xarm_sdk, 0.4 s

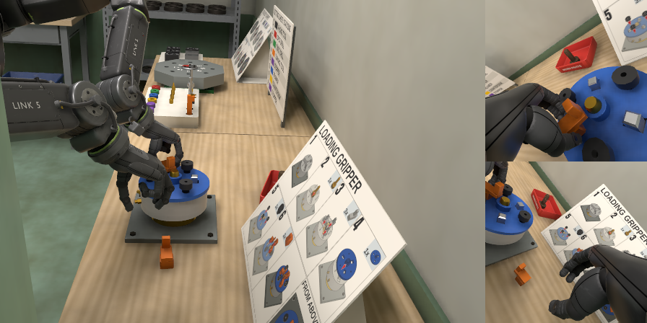R 453 -215 1031, 0 0 -100, 94 34 0, 34, tips 12 16 105, 20 63 105, 5 63 106, -8 34 55, -18 33 51. L 472 43 971, 1 1 -100, -87 -49 -1, 20, tips 14 -22 104, 19 -55 105, 5 -54 105, -9 -36 47, -18 -35 43. Base. Camera 538 -916 1447, 10 90 -43, 99 -8 7
right.set_servo_cartesian([452.7, -214.5, 1030.9, -180.0, -0.1, 110.0])
right.set_gripper_position(359)
right.move_thumb(12.2, 16.1, 104.7)
right.move_index(19.7, 62.5, 104.9)
right.move_middle(5.1, 63.0, 105.7)
right.move_ring(-8.3, 34.1, 55.2)
right.move_little(-18.1, 33.0, 50.6)
left.set_servo_cartesian([472.0, 43.0, 970.9, -179.4, 0.1, -60.8])
left.set_gripper_position(209)
left.move_thumb(13.8, -22.3, 104.3)
left.move_index(19.0, -55.2, 104.9)
left.move_middle(5.2, -54.3, 105.0)
left.move_ring(-8.6, -35.8, 46.9)
left.move_little(-18.4, -34.9, 42.6)
base.move(0.0, 0.0, 0.0)

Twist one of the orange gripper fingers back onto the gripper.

right.set_servo_cartesian([452.5, -215.3, 1031.1, -180.0, -0.2, 110.0])
right.move_thumb(12.3, 16.2, 104.7)
right.move_index(19.7, 62.0, 104.9)
right.move_middle(5.0, 63.0, 105.7)
right.move_little(-17.6, 32.9, 50.2)
left.set_servo_cartesian([472.3, 42.6, 975.9, -179.4, 0.2, -60.8])
left.set_gripper_position(71)
left.move_thumb(13.9, -31.4, 102.7)
left.move_index(19.6, -51.7, 104.3)
left.move_middle(5.3, -48.8, 103.7)
left.move_ring(-8.7, -35.9, 46.6)
left.move_little(-18.0, -34.9, 42.6)
base.move(0.1, 0.0, 0.0)
